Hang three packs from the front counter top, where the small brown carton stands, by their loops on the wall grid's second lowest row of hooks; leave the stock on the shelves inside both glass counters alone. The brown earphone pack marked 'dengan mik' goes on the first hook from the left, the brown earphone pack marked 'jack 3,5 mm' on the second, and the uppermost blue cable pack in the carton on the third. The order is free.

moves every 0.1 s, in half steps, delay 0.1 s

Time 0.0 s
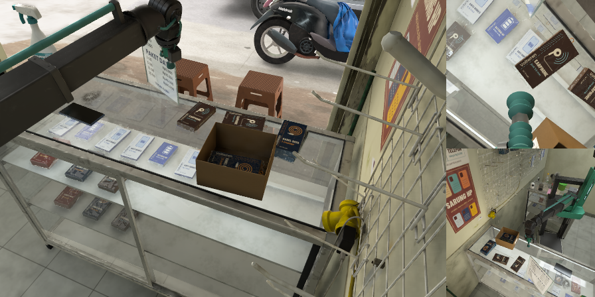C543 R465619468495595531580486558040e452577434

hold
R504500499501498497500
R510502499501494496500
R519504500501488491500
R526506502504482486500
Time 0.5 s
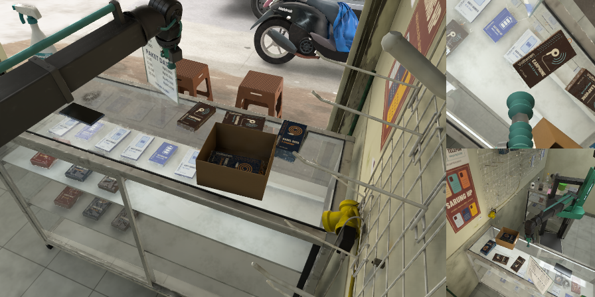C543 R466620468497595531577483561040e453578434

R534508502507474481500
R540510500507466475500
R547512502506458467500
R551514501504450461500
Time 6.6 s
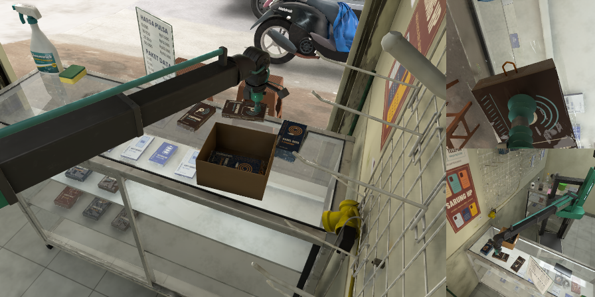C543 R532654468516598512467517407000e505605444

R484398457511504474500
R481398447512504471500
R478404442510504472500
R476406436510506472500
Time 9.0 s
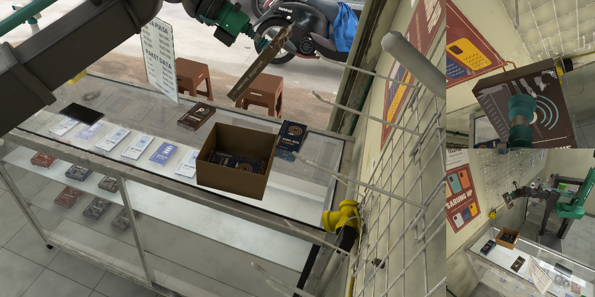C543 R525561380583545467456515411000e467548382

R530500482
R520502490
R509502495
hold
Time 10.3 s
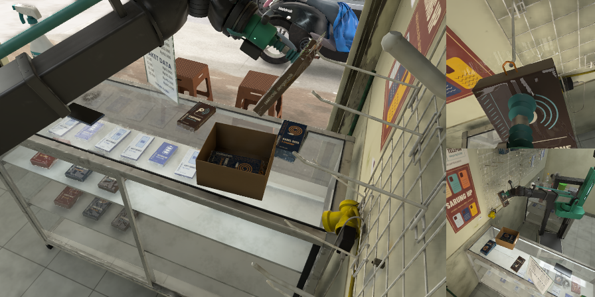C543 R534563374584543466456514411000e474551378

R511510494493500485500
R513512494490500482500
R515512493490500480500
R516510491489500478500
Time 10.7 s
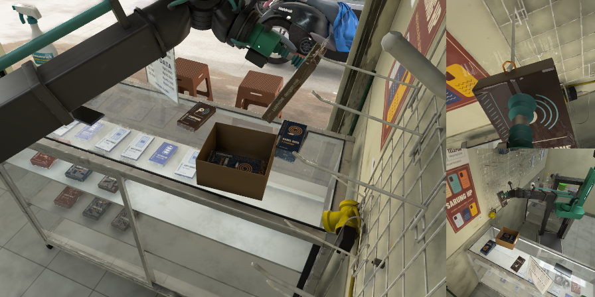C543 R536566373587532464458514410000e474558377

R516510491489500478500
R516508491489500478500
R516506491489500478500
R518506490488500481500
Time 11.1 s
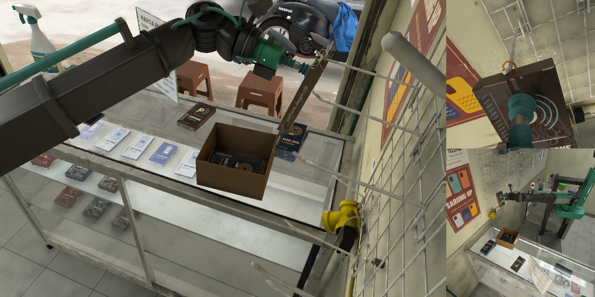C543 R540567371591516462460513410000e476567376

R518504490488498481500
R522502489491498484500
R524504488494500487500
R529504487494500489500
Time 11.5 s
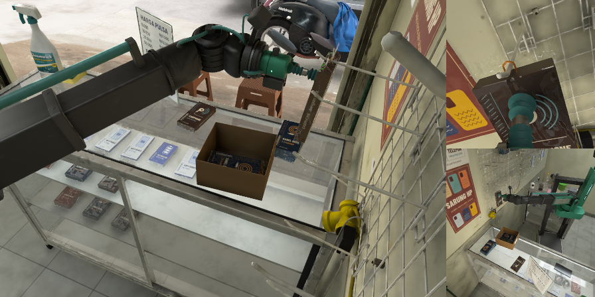C543 R544568369592502462462512408000e479573374

R531506484494500489500
R525506486495500491500
R517506488
R509504495499500498500
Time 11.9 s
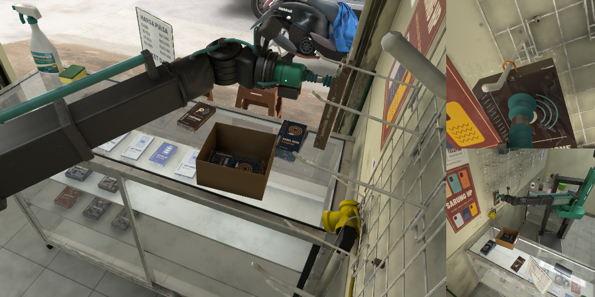C543 R549569366592494461462511408000e484577372

hold
hold
R500500500500500500530
hold
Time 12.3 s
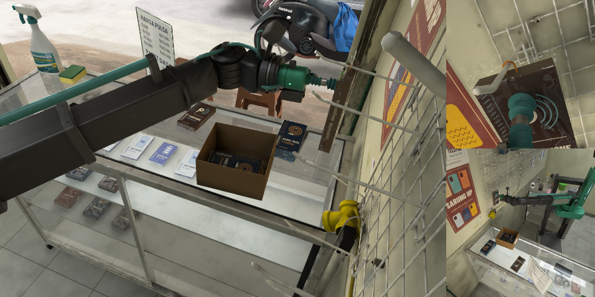C543 R550570366592494461462511408000e484577372

hold
hold
hold
hold
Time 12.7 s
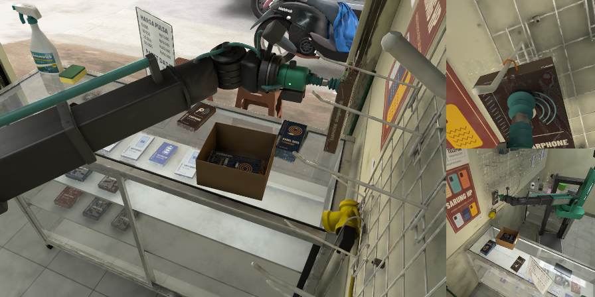C543 R550570366592494461462511408040e484577372

hold
hold
hold
R491500505
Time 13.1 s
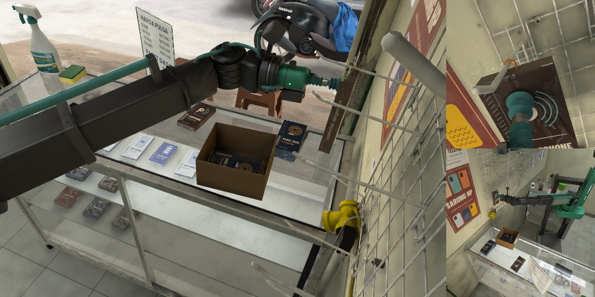C543 R550570366592494461462511408040e484577372

R479500513
R465500522
R452500528
R440504536501498504500
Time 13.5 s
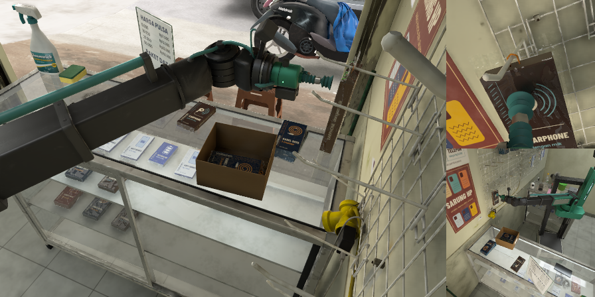C543 R545570369592494461462511408040e478577375

R432508544503496510500
R429512556507494521500
R429516562511490528500
R433520567513486534500
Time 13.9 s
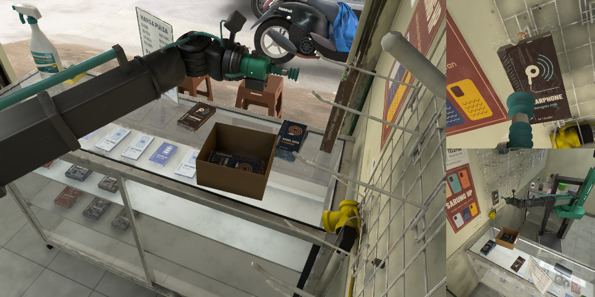C543 R531572378593504464464510407040e464574382

R440522569513486536500
R446524576511484536500
R451528576511482536500
R455530577511480534500
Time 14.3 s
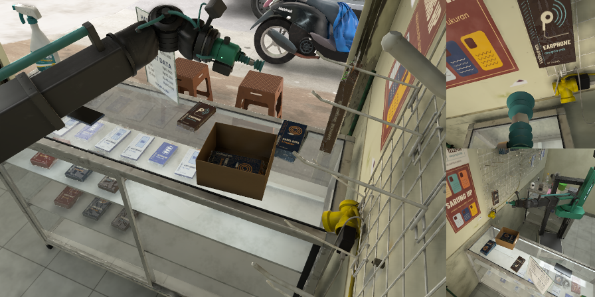C543 R519577393592530476472510405040e455567389

R461530577511478534500
R464532580508478533500
R464534585508476533500
R465536589506474532500
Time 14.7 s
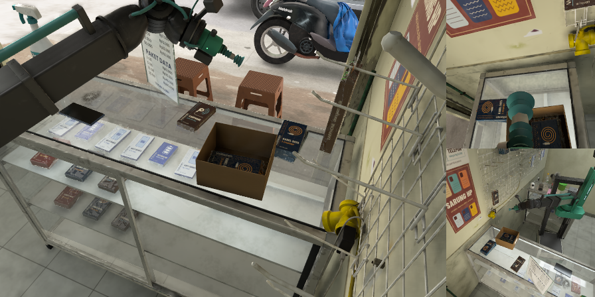C543 R510583409585552492484511402040e452564397

R467538590506472532500
R469542594505472530500
R469546596503472529500
R469548600500470525500
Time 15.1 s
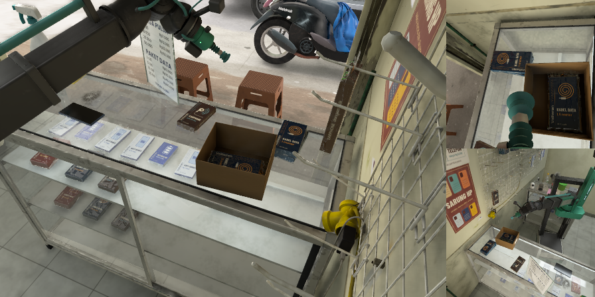C543 R504591427572569509500513401040e452564407

R470550604498468526500
R473552601495470523500
R474556603492470521500
R475558600490472520500
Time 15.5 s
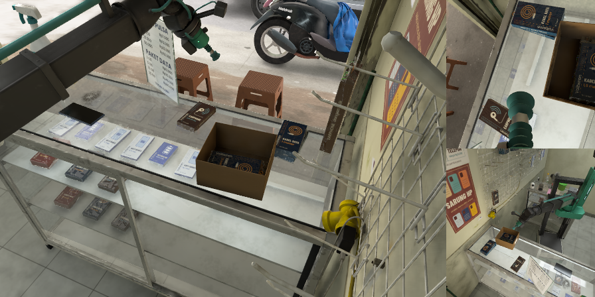C543 R497602449556581521519511403040e455569422

R476558598490474520500
R476566596488474521500
R477572593486474521500
R479578586485474519500
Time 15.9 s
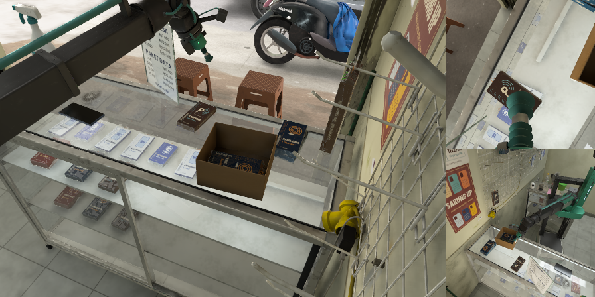C543 R492614468540589522536507407040e458576440

R481584579485476519500
R485590566487478519500
R486596557488480521500
R490598541489482518500
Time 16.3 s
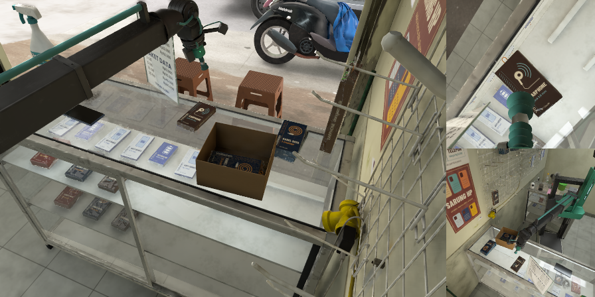C543 R488632484523596518550504414040e463590457

R494594527490484516500
R498582513493488513500
R500572506495490510500
R499556503496494508500
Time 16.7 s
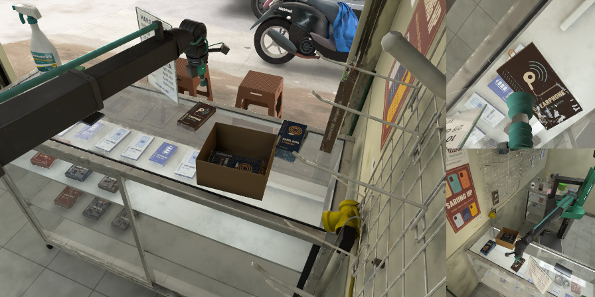C543 R487651489511598514559504419040e467605463

R498544501
R500528500
R500516500
hold
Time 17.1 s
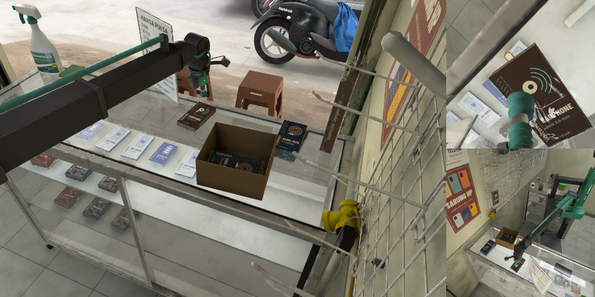C543 R487659489509599512560505420040e468611463

hold
R500500500
hold
R500502500
R500510500
R500520500
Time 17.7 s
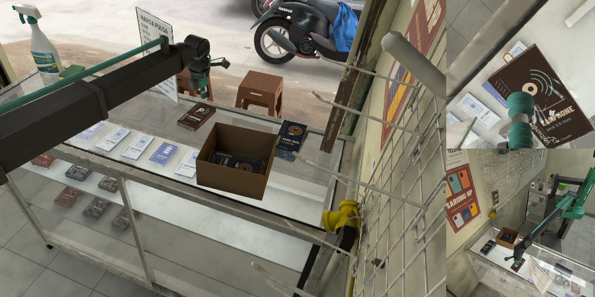C543 R487660489509599512560505420040e468612463

R500532500
R500538500498500501460
R500538500
R500534500
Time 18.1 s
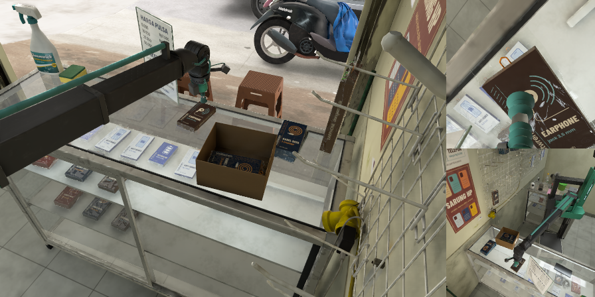C543 R487666489509599512560504420040e468618463

R500526500
R500520500
R500514500
R500512500
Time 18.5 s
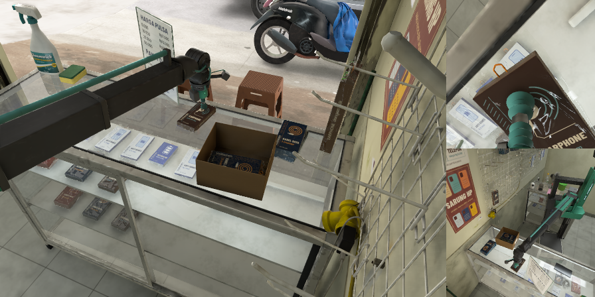C543 R487672489509599512560504420000e468622464

R500510500
hold
hold
R500496500
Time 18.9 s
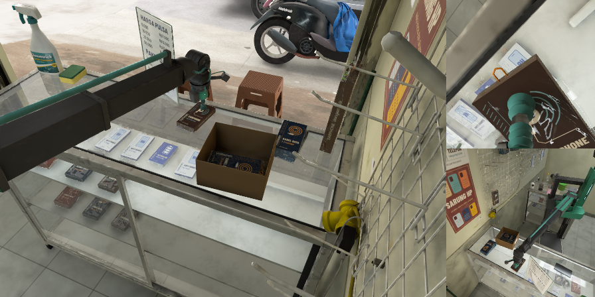C543 R487672489508599511560504420000e468622464

R500480500
R500460500
R499442498
R500428492503502495500
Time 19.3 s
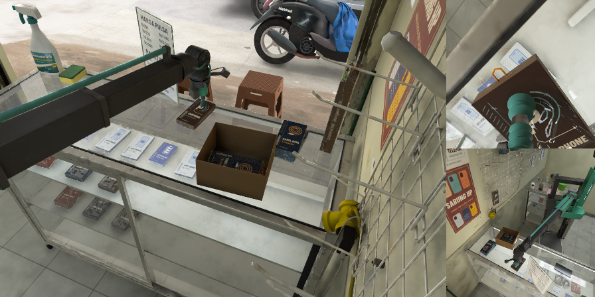C543 R487665489509599512560504420000e468616463

R500416481503508491500
R501406464508514487500
R503404449510516484500
R503406436511520482500
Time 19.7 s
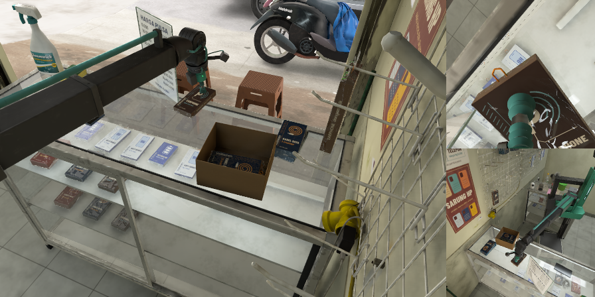C543 R487647483517597515554504416000e464601455

R504408427512524479500
R504416421515524481500
R507418414515526481500
R505422410515528481500
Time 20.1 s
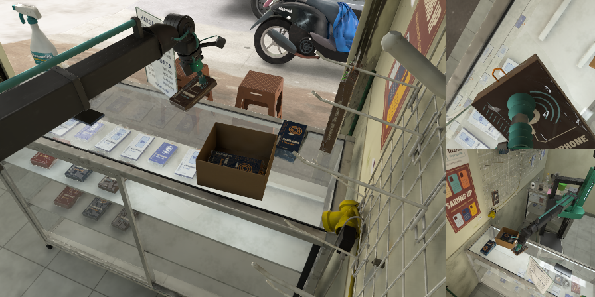C543 R488629467533592520539506408000e457587437

R505426410517528482500
R506428406518528484500
R508434405516530484500
R509434403514530485500
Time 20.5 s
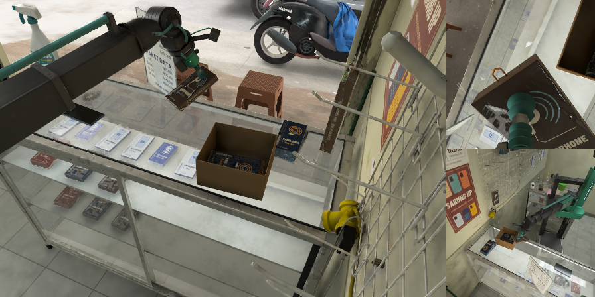C543 R490614447548585523521514403000e451577418

R509436401515530487500
R509438401515530487500
R510440398513532488500
R511440400511532488500
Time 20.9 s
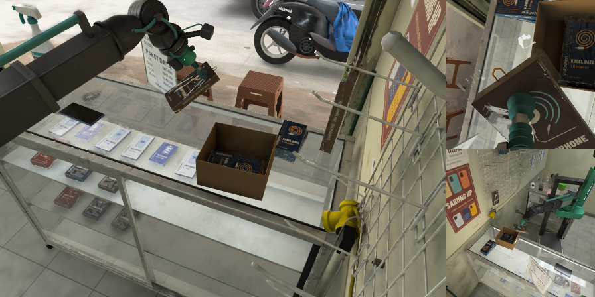C543 R492601427560578519501523403000e446570400

R512440398509532489500
R512442398507532489500
R513444395507534487500
R515444395505534488500
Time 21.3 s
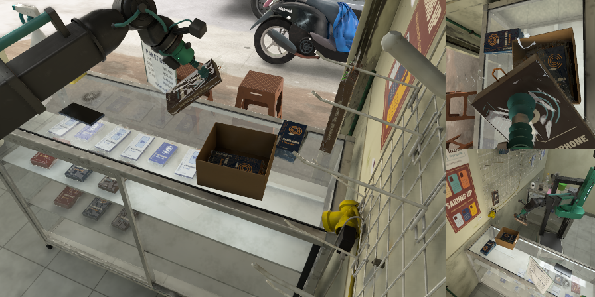C543 R494589406569572509482530406000e444562385

R516444397502534487500
R518444398498532486500
R521444399495532485500
R524444398495532483500
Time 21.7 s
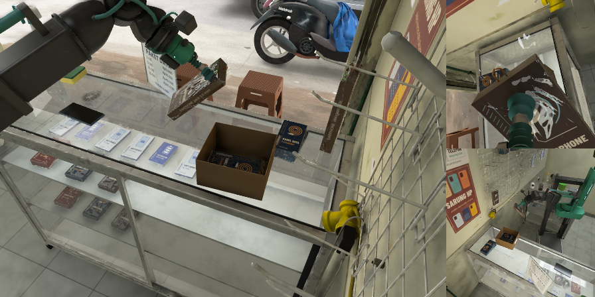C543 R498578385576565493464532413000e443555374

R528444397494530481500
R533446399492528482500
R538448402490526482500
R545452410490524482500
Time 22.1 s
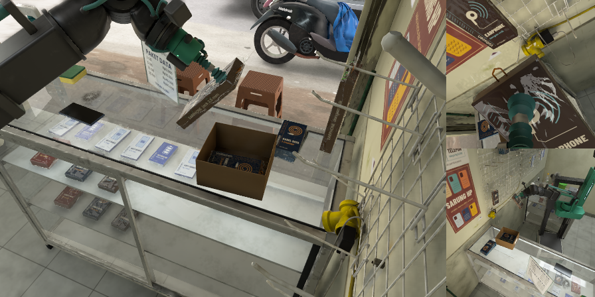C543 R505567364580554474451534420000e447550363

R551460423490520482500
R555470436493516483500
R555480449494512487500
R549490464495508491500
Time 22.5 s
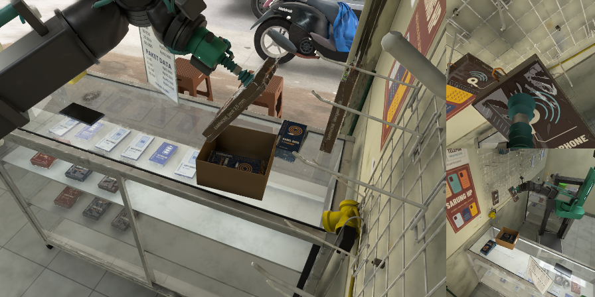C543 R515560350582544462446535424000e456549357

R542496474496504495500
R531500484
R520500490
R510500497
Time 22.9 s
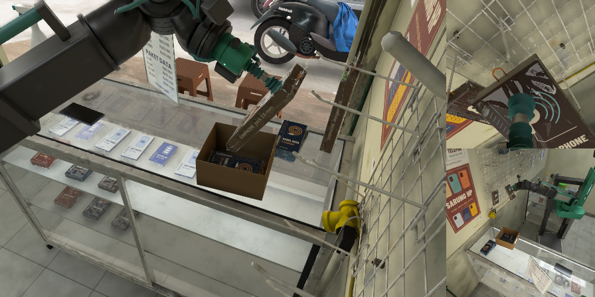C543 R522560346582541460445535424000e462549355

hold
hold
R500500500500502500500
hold
hold
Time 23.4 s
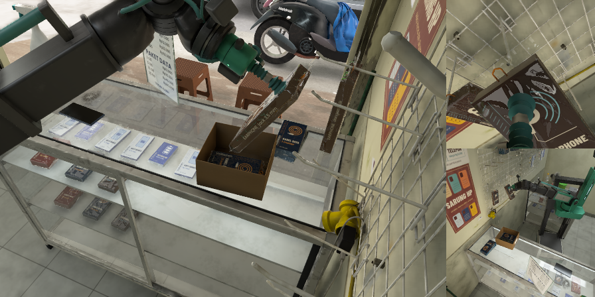C543 R523560346582541460445536425000e463549355

R505504494
R511510488
R514512485
R513512489
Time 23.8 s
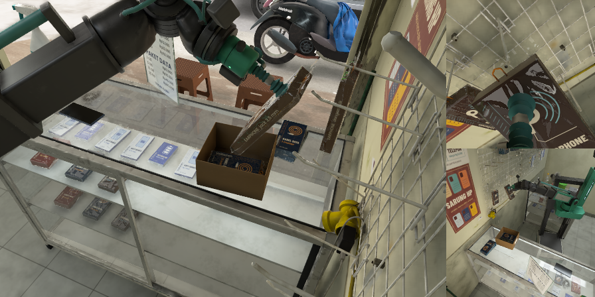C543 R524561345582541460445536425000e464550353

R510510493499500498500
R509510495499500496500
R511508494497500490500
R513510496493500485500
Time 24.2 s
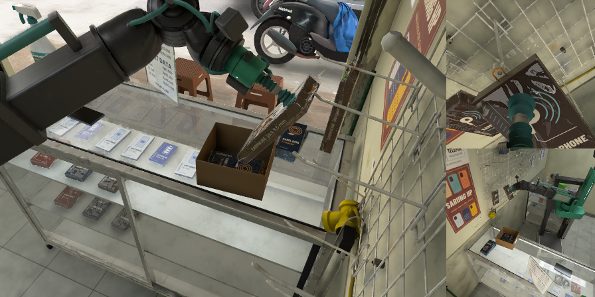C543 R526563343582540459445536425000e466553352

R513512494490500482500
R513512494490500480500
R515510493489500478500
R517510493489500478500
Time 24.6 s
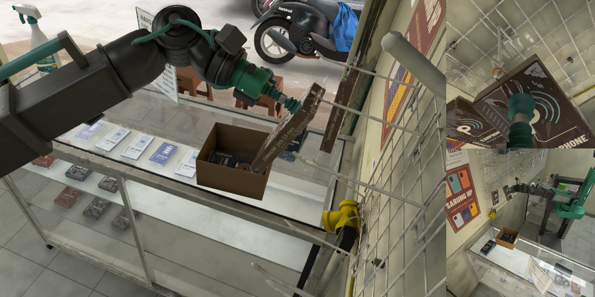C543 R529565342587526457450538422000e466561352

R517510493489500478500
R517506493491500478500
R518504490491500478500
R520504490490500480500
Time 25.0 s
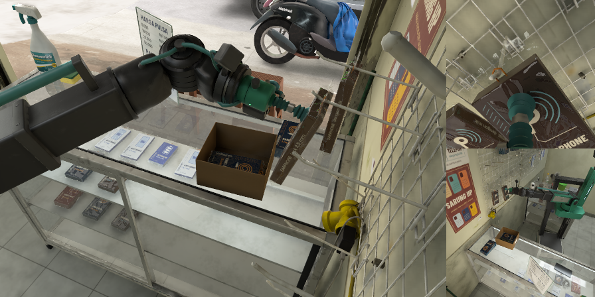C543 R532567341589509456456540419000e468569351

R522506489491500484500
R526504488493500485500
R529506487493500485500
R531508486493500485500
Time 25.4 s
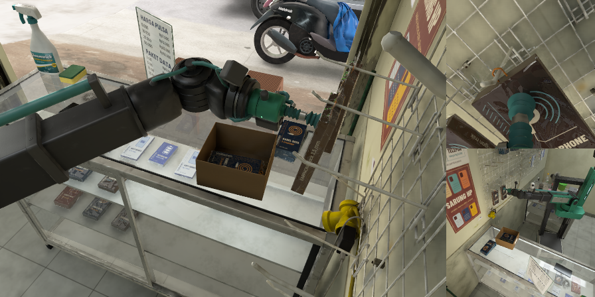C543 R537568338590496456461540417000e472575349

R526506488494500489500
R520506490
R509504495499500498500
hold
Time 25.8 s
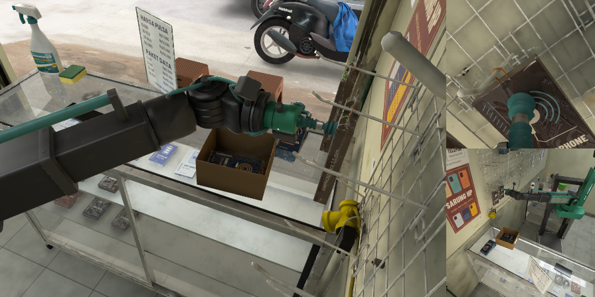C543 R542569336589489456463540416000e476579348

hold
R500500500500500500530
hold
hold
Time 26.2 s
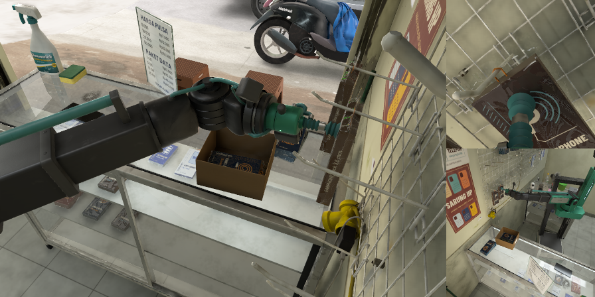C543 R542569336589489456463540416000e476579347

hold
hold
hold
hold
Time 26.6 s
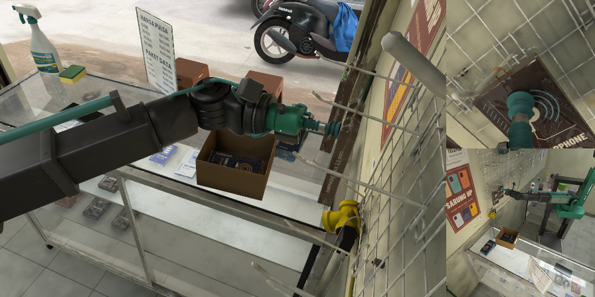C543 R542569336589489456463540416040e476579347

hold
R498500501
R491500505
R480500510
R464500518
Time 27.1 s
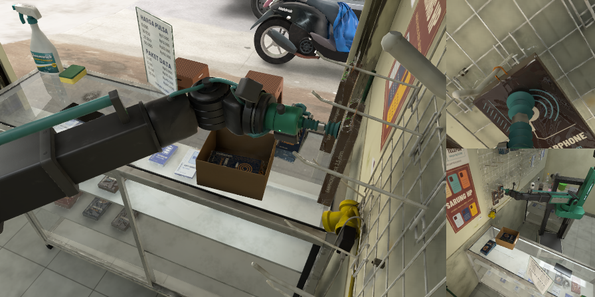C543 R541569336589489456463540416040e475579348

R451502526
R441504531504498505500
R435508539506496511500
R436510543512494519500
